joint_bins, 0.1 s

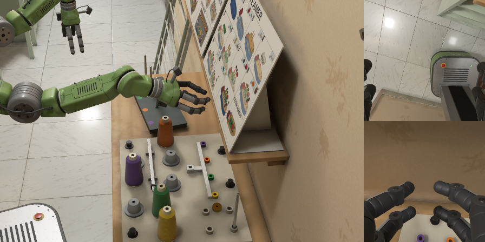R joints 18 -22 82 48 24 -50 92, 692 -356 212, 90 -15 -40, -16 -99 0, 23, tips 18 -20 147, 18 20 147, -18 20 146, -18 -20 147. L joints 18 -33 95 55 70 -160 142, 427 309 127, 0 0 -100, 0 -100 0, 126, tips 18 74 147, 18 -74 147, -18 -74 147, -18 74 147. Torso joints 735. Base. Camera 123 -1537 1144, 31 73 -61, 92 -38 1

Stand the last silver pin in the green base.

138 133 126 125 139 125 119 47 128 128 128 128 128 128 128 128 128 128 128 128 128 128 128 128 128 128 128 255 128 128 128 128 128 128 128 128 128 128 128 128 128 128 128 128
